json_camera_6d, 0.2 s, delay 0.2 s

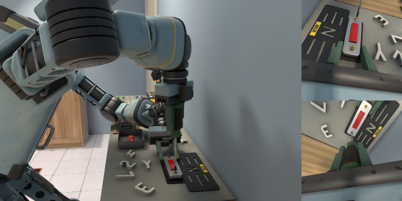R 66 69 676, 2 97 23, 68 -18 71, 29. L 60 188 806, 11 68 -73, -99 4 -11, 42. Base. Camera 381, -1 -98 -22
{"right": {"position": [0.066, 0.069, 0.676], "rotation": [-0.737, -0.140, 0.661, 0.676, -0.185, 0.714], "gripper": 0.029}, "left": {"position": [0.060, 0.188, 0.806], "rotation": [0.039, -0.737, -0.675, -0.994, 0.043, -0.105], "gripper": 0.042}, "base": [0.000, 0.000, 0.000]}

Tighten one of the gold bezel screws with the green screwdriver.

{"right": {"position": [0.065, 0.069, 0.674], "rotation": [-0.994, 0.050, -0.101, -0.110, -0.225, 0.968], "gripper": 0.000}, "left": {"position": [0.060, 0.188, 0.806], "rotation": [0.040, -0.736, -0.676, -0.994, 0.043, -0.105], "gripper": 0.030}, "base": [0.000, 0.000, 0.000]}
